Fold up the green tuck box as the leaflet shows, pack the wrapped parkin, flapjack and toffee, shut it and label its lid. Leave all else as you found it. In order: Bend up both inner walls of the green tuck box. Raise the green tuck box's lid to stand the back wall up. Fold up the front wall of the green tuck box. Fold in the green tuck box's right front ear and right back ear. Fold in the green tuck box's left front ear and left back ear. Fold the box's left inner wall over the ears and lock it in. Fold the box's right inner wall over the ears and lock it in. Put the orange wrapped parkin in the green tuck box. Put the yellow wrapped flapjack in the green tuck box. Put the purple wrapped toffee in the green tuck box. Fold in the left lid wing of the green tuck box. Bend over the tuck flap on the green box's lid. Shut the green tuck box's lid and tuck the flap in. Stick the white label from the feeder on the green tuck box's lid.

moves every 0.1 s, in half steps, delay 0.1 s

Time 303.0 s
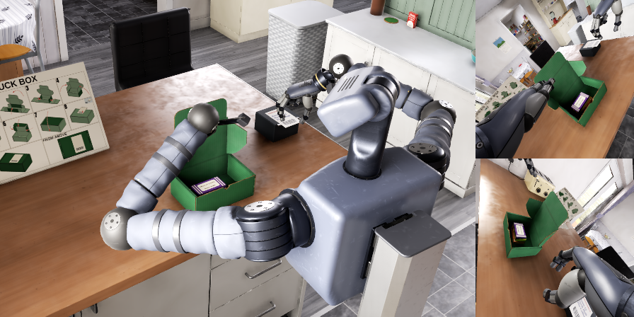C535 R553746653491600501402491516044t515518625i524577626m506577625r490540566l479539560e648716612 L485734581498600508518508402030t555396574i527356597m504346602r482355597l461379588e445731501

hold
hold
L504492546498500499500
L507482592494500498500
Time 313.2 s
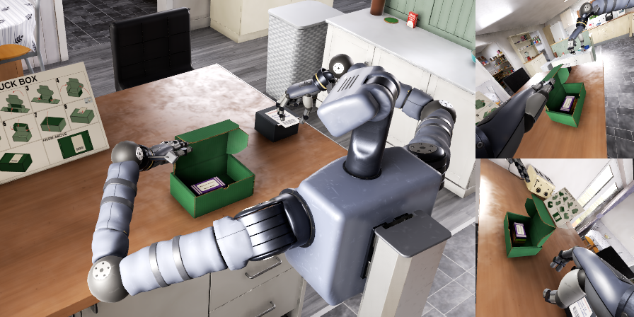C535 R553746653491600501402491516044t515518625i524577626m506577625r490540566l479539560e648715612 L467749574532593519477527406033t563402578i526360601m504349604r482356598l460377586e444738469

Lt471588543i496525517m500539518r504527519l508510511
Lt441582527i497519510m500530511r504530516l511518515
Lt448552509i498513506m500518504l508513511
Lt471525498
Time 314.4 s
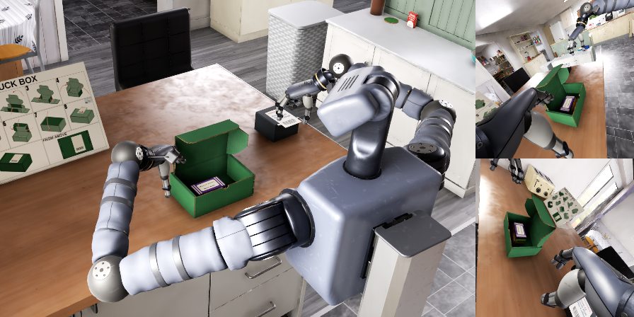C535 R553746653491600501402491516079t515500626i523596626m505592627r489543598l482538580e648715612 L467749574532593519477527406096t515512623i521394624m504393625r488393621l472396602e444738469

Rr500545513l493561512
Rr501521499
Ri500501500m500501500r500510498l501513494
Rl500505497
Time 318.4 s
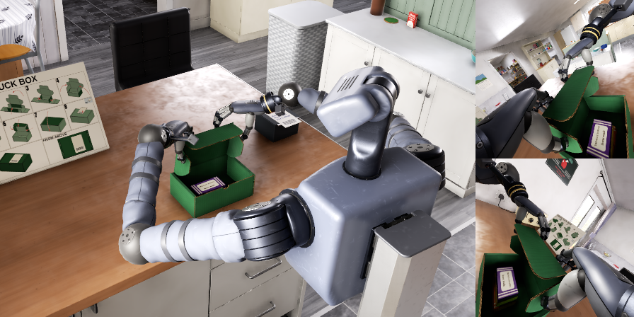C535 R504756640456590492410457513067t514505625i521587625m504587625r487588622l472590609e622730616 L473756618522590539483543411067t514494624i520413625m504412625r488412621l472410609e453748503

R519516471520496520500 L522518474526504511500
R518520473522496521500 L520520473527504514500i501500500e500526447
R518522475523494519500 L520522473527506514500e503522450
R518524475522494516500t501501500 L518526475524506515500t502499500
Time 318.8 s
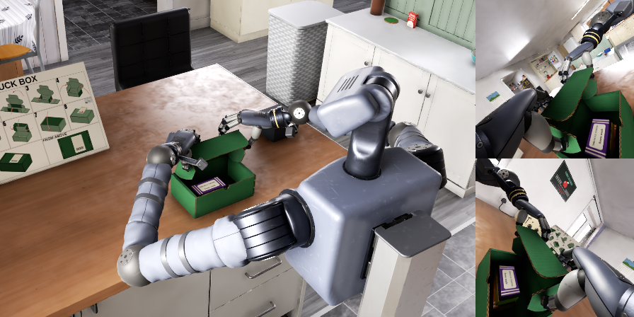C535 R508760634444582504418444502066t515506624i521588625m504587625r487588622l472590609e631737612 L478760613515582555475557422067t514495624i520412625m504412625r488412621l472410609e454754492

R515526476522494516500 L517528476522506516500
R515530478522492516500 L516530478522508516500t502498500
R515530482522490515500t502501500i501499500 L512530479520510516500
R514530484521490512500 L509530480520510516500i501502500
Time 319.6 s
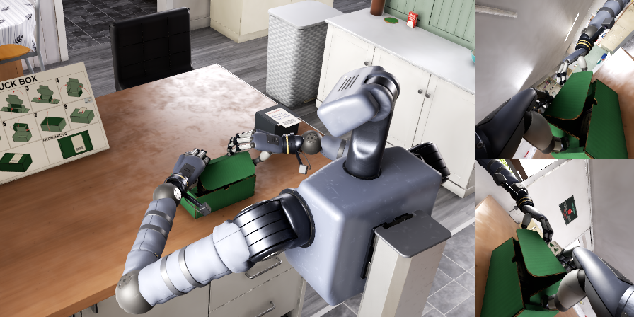C535 R513769628429568518429433479066t516506624i521588625m504587625r487588622l472590609e638755600 L481769606506568573457568440067t516494624i521411625m504412625r488412621l472410609e455758479

Rt500501500i500498500 Lt500498501
Li500504501
hold
R500498500
R501498498t500502500 Lt500497500m500501500r500506500l500506500
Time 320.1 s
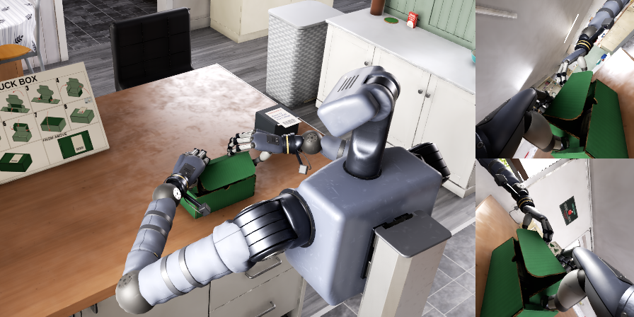C535 R513769628429569518429433478066t516506624i521588625m504587625r487588622l472590609e638755600 L481769606506568573457568440067t516494625i521412626m504412625r488412621l472410609e455758479

Rt499502500 Lt500491500i500506500m500503500
Lt500483499i499510500m500505500
Ri499499500 Lt500481498i499511499
Lt501488498i500510499m500505499r500501500
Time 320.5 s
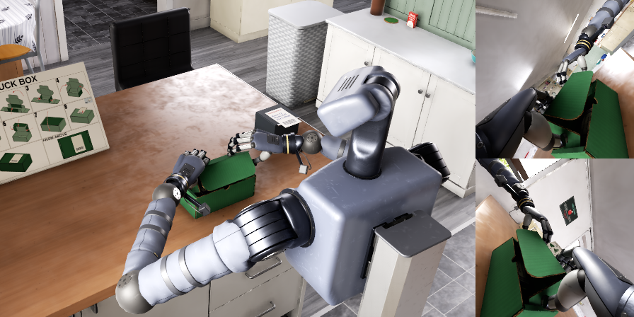C535 R513769628429569518429433478066t515506624i521587625m504587625r487588622l472590609e638754600 L481769606506568573457568440052t515483625i520416626m505417625r488417621l472416609e455758479

Lt500496499i501510499m500506499r500507500l500507500
Ri500501500 Lt500499500m500506500r500509500l500508500
R501496503t501498500i501504500m500503500r500503500l500502499 Lt500502501i500507500m500503501l500507500
R505488510 Lt500502500i500505500
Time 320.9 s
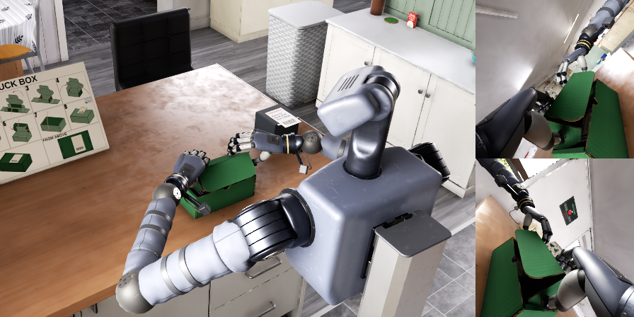C535 R513769628429569518429433478067t515506624i521588625m504588625r487589622l472590609e638754600 L481769606506568573457568440047t515483624i521419625m505423625r488425621l472423609e455758479

R509476516t501498500 Lt500502500m499499500
R510462512t500498500i500501500l500503499e512474515 L500500500
R509448505t500499500e516462521 Li500503500
R507436498500502500500e516450525 Lm500499500
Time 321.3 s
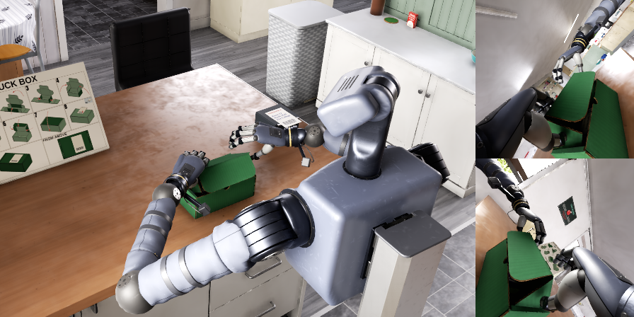C535 R515761631429569518429433478072t515504624i521590625m504590625r487591622l473590609e640749603 L481769606506568573457567440050t515486624i521419625m504422625r488426621l472424609e455758479

R503438492496504499500 Lt500500501
R499460491493510495500
R497484490492514493500e508438524
R496492488490514492500e503460516 Lt501499499
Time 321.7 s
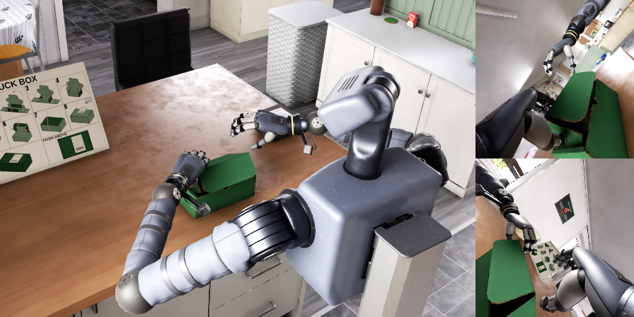C535 R515753629433572520426435486072t515504624i521590625m504590625r487591622l473591608e643736609 L481769606506568573457567440052t515487625i521420625m504421625r488426621l472424609e455758479

R495492483488514491500e494496504
R490496479483522488500e480542491 Li500502500
R489498479480532484500e464564483
R488498481477540481500
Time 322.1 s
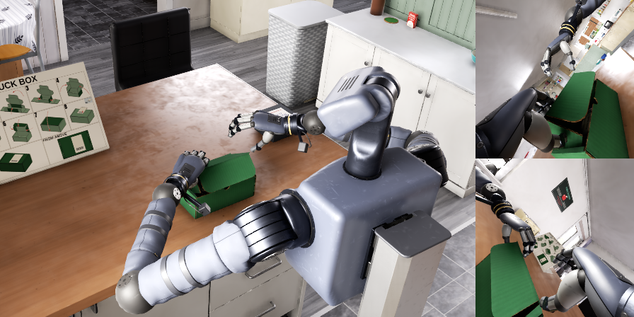C535 R514752625443580521419441505072t515504624i521590625m504590625r487591622l473591608e639742607 L481769606506568573456567440052t515488624i520420626m504421625r488426621l472424609e455758479

R487496478476542478500
R486498476474544478500
R486498476474544478500
R487498476474542478500
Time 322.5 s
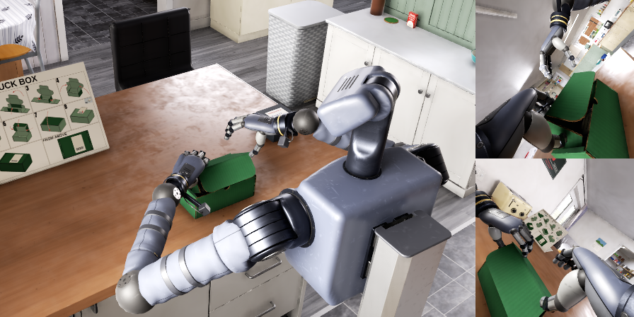C535 R511752620463591520419459541072t515504624i521590625m504590625r487591622l473591608e623749607 L481769606506568573457568440052t515488624i520420626m504421625r488426621l472424609e455758479

R488498474474542478500
R488502474476540478500
R487504476476538478500
R486512486481530482500
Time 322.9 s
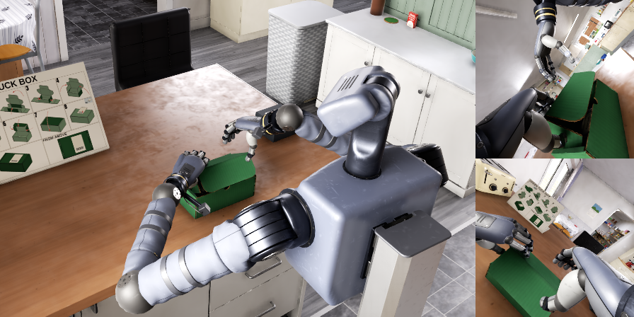C535 R509752614483598510431481570072t515504624i521590625m504590625r487591622l473591608e605748607 L481769606506568573457568440052t514488624i520419626m504421625r488426621l472424609e455758479

R484524498491516490500
R485534507498506495500
R486538510499502497500
R483538511
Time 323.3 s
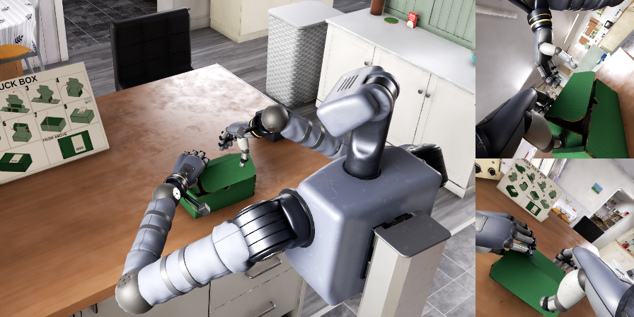C535 R506759615489599506436488576072t515504624i521590625m504590625r487591622l473591608e599749606 L481769606506568573457568440052t514488624i520419626m504421625r488426621l472424609e455758479

R483538511
R488530509
hold
hold
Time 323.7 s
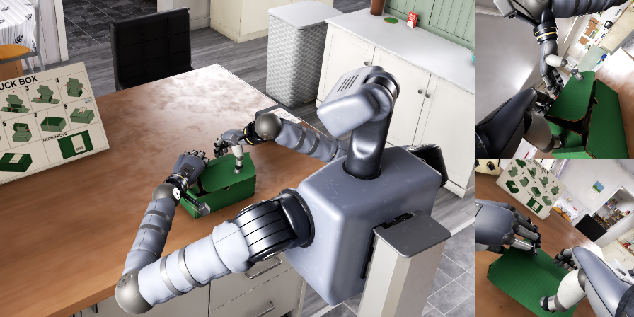C535 R503765616489599506436488576072t515504624i521590625m504590625r487591622l473591608e599752604 L481769606506568573457568440052t514488624i520419626m504421625r488426621l472424609e455758479

R500498500
Rt500502500i500499500m500499500r500499500l500499500
R500502500505500504500t500510500i500490500m500491500r500491500l500491501
R503504499509498510500t500513500i500488500m500488500r500488500l500488501e519506501
R504506499513498511500t500512500i500488500m500488500r500488500
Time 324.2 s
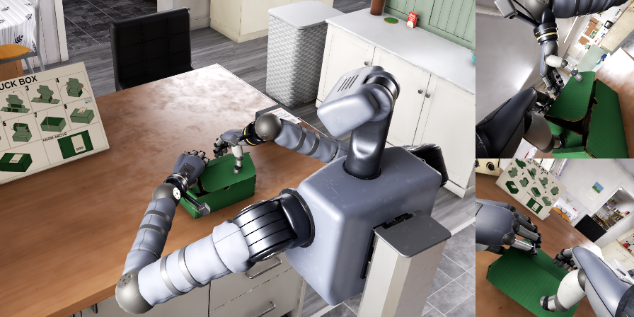C535 R503765616486599509436485575061t515509624i521585625m504585625r487586622l473585610e601752604 L481769606507568573457568440052t514488624i520419626m504421625r488426621l472424609e455758479

R502508501514498514500t500504500i500501500m500502500r500497500l499501499
R502510501516498514500t500502500i500503500r500501500
R502508501516498514500t500508499i500497500m500499500r500499500l500500499
R502510501518498515500r500495500l500494500 L498496499
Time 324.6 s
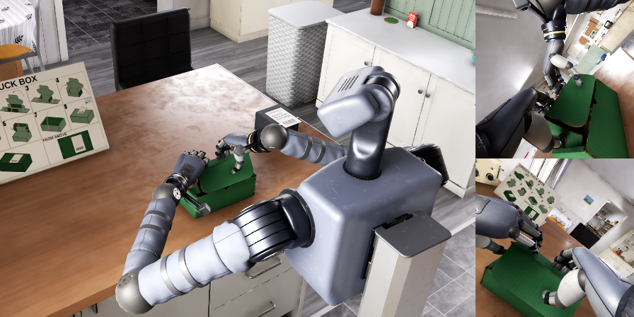C535 R503766617476595519437470572053t516515624i521581625m504583625r487580622l472583609e606756603 L481769606506568573457567440052t515488624i520420626m504421625r488426621l472424609e455758479

R503510499521498518500 L492492499
R503508499524496522500t500506500i500497500m500496500r500494500l500495500 L487488500
R503508499525494524500i500497500m500497500l500496500 L484484498
R503510499525494526500t500504500i500496500m500497500r500496500 L483480494t500502500i500495500m500495500r500489500l500489500
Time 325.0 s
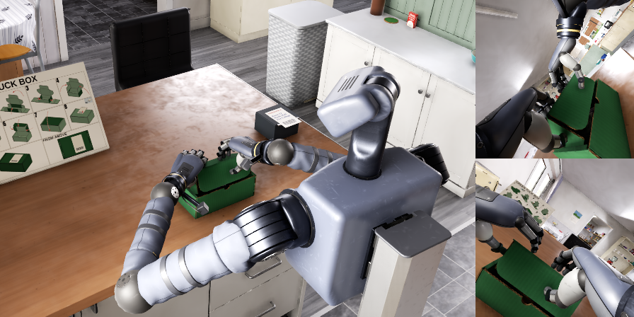C535 R503767617463587533441451564039t516522624i521575626m504577625r487573622l472575609e614761599 L479767606507568573457567440051t515488624i521421626m504421625r488426621l472424609e454757479

R504510499525494526500t500504500m500497500r500497500l500497500e542524477 L484476490t500507500i500491500m500491500r500486500l500486500
R505508498525492526500t500502500m500497500r500497500l500497500 L483472488
R505508498526492527500t499500500 L482468485
R503508497525492524500t499498500 L482468481
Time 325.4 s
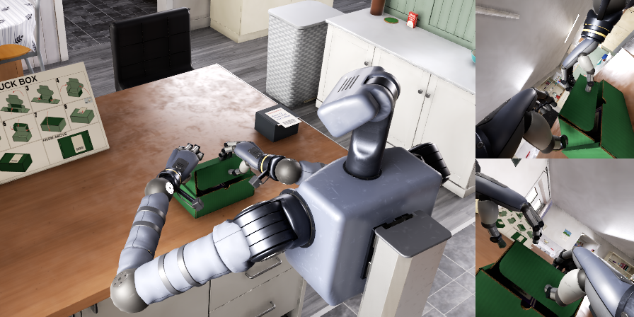C535 R504768617445571545450429550033t516525624i521573626m504573625r487570622l472572609e623767593 L476762603507568573457568440065t515493624i521413626m504413625r488413621l472410609e451754476

R503508497522492523500i500499499m500501500 L481470476
R505510498517492519500t500498500 L479474471
R505514498512494513500 L476482461
R503514497509498510500t500499500i500499500 L472486456
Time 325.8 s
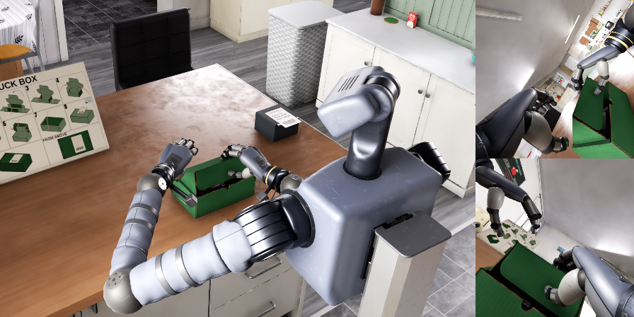C535 R504769616433555550459416536036t515523624i521574625m504574625r487569622l472571609e628772587 L472756597506568573457568440066t515494624i521413626m504413625r488413621l472410609e449750470

R503512497506498506500t500499500 L470486453
R503512497506498506500i500499500e508506490 L470486453
R503514497506496506500e507506488 L472486456
R503510499504498506500e504508489 L480490467
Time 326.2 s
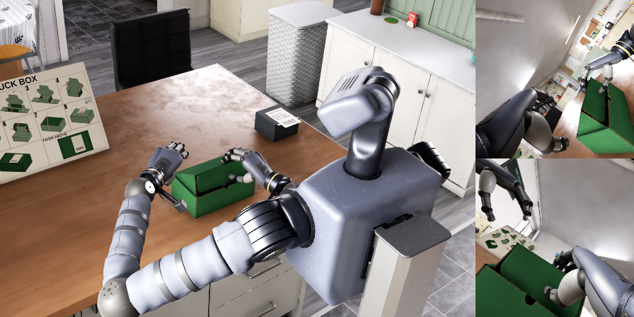C535 R505771615430548552462412530037t516522624i521574625m504574625r487570622l472571609e629773584 L465753587506568573457568440066t515494624i521413626m504413625r488413621l472410609e449746459

L490496486
R500502500
hold
Ri500499500
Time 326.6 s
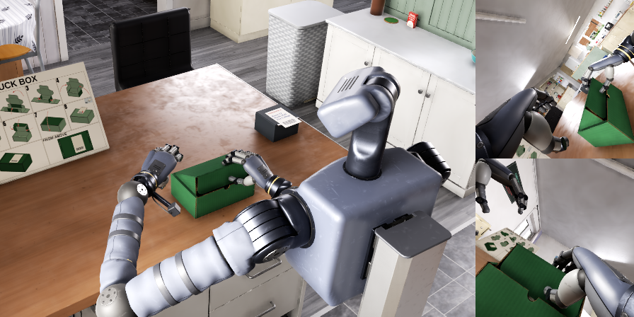C535 R505772615428546552464411529037t516521624i521574625m504574625r487570622l472571609e629774583 L463752584506568573457568440066t515494624i521413626m504413625r488413621l472410609e449746458

hold
L501500498
Rt500499501 L501498498
L501498498
